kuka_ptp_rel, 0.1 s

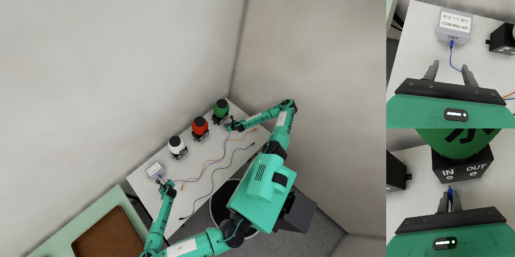R joints 40 82 -84 118 6 -44 -87, 487 -476 812, 65 -14 -74, -21 -98 1, 11. L joints 96 57 -124 119 41 -46 -106, 585 264 909, 55 -12 -83, -21 -98 0, 58. Torso joints 678. Base. Camera 210 264 2202, 32 -34 -88, -81 -59 -7

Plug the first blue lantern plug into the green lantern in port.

R: PTP_REL {A1 0.09, A2 -0.13, A3 0.04, A4 -0.46, A5 0.22, A6 0.32, A7 -0.22}
R: GRIP(0.5)
